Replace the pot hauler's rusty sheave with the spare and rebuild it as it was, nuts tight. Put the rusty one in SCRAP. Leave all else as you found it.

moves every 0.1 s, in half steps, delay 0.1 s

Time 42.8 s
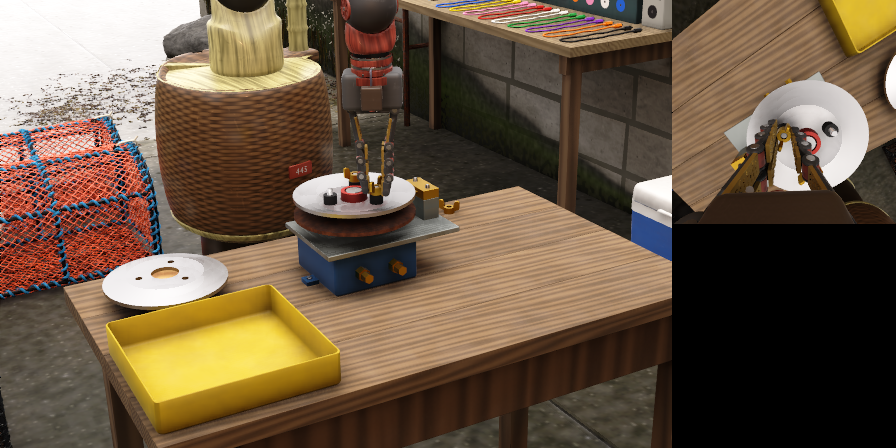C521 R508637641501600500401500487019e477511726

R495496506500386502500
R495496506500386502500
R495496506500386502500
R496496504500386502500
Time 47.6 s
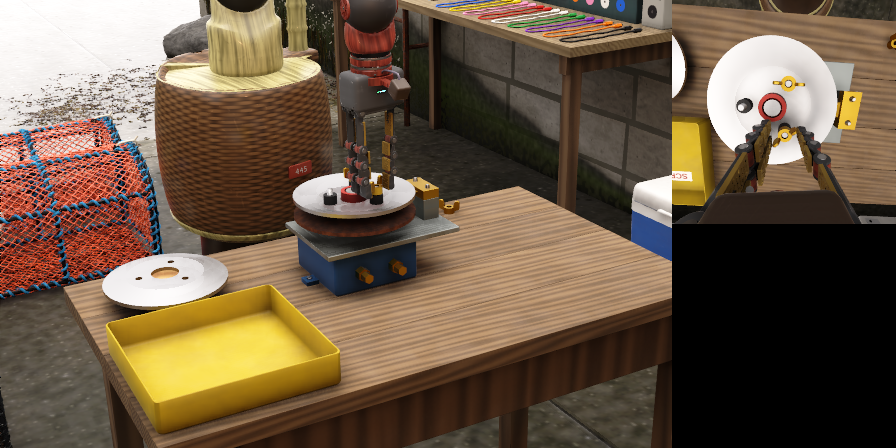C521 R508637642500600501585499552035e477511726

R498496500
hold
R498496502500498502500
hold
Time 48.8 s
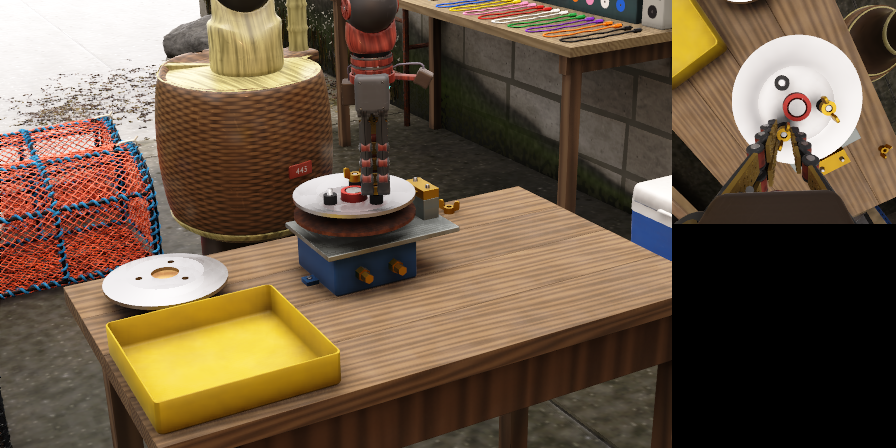C521 R508637642500600501486499599018e477511726

R496496502498382502500
R496496502498382502500
R496496502500380500500
R496496502500380500500
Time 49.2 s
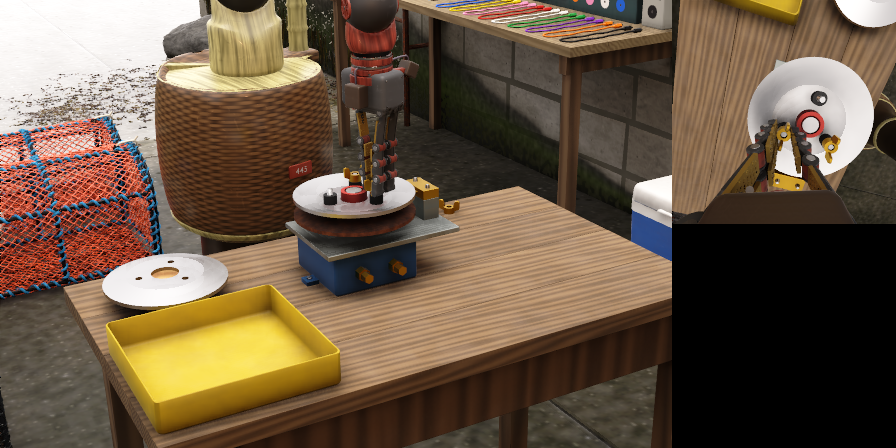C521 R508637642500600500417500556018e476511726

R496496502498382502500
R496496502498382502500
R496496502498382500500
R496496502500382500500
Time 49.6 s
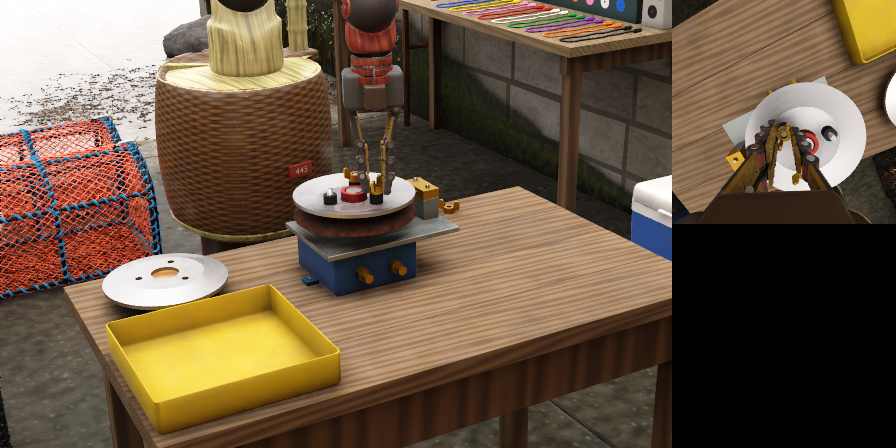C521 R508637642501600500403501475018e476511726

R496496502500382502500
R496496502498382502500
R496496502498382502500
R496496502500380502500
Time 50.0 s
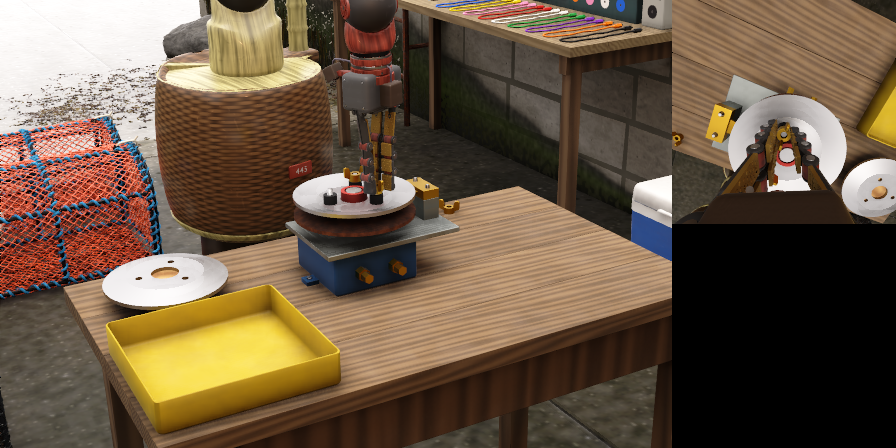C521 R508637642501600500454501411018e476511726

R496496502500380502500
R496496502498382502500
R496496502498382502500
R496496502498382502500
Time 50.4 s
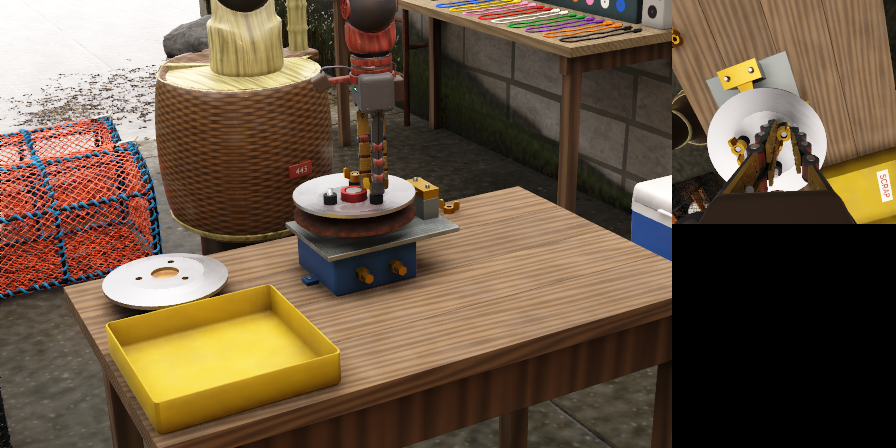C521 R509637642501600501536500407018e476511726

R496496502498382502500
R496496502498382500500
R496496502498380500532
R496496502498380502500
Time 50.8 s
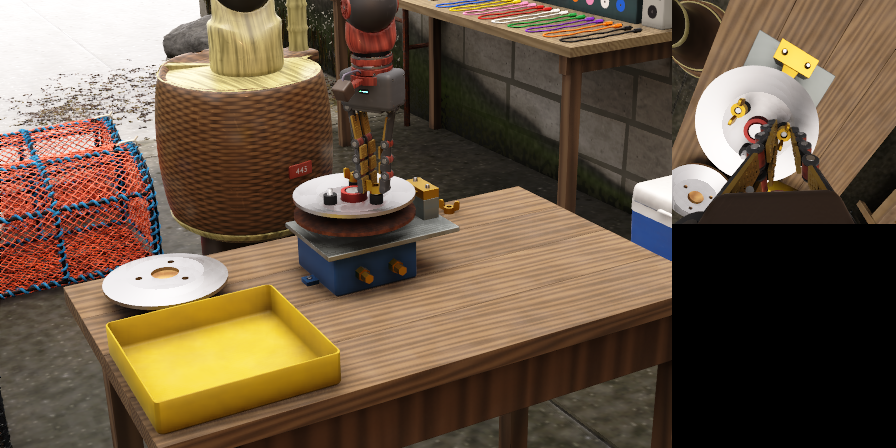C521 R508636642501600501594500465018e476511726

R496496502498390502500
R496496502498430500500
R496496502500478500500
R496496502500540500500
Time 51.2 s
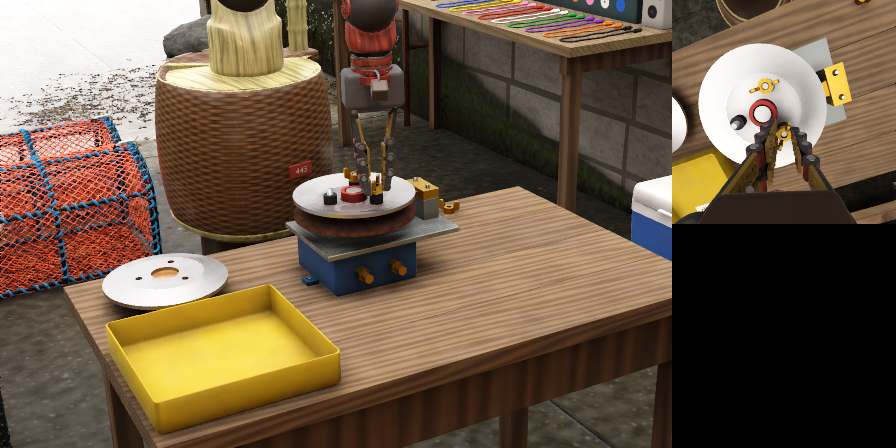C521 R508636642500600501599499514025e476511726

R500498502500588500500
R502498502500610500500
R502496502500614500500
R500496502500616500500
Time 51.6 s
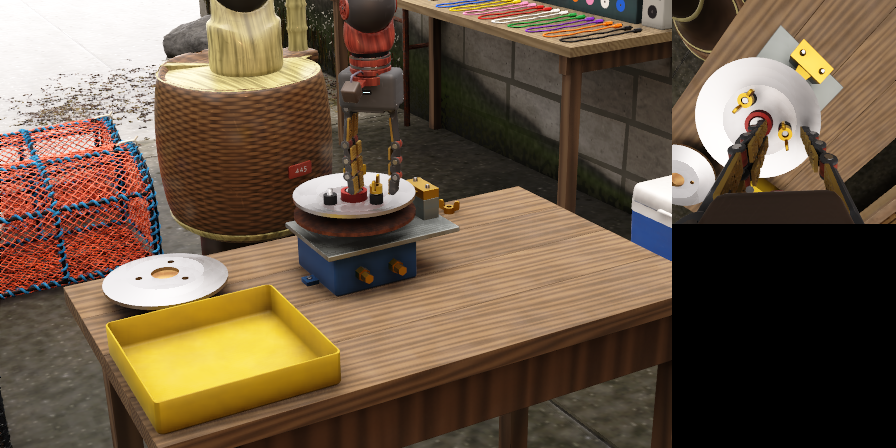C521 R508637641501600501584500446051e476511726

R500496504500616500500
R500496504500616500500
R500496504500616500500
R500496502500616500500
